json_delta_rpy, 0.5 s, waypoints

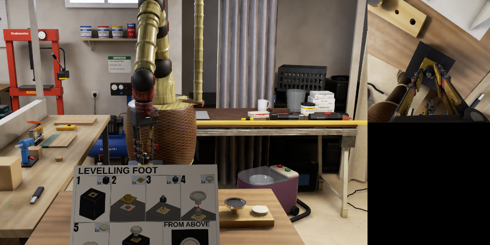R 656 90 201, 0 0 -100, 70 -72 0, 32. Camera 1952 456 666, -96 -16 -25, -17 99 0

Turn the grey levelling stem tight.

{"arm": {"position": {"x": 2.0, "y": 1.6, "z": -0.3}, "rotation": {"roll": 0.2, "pitch": 0.5, "yaw": -22.8}, "grip": 0.32}}
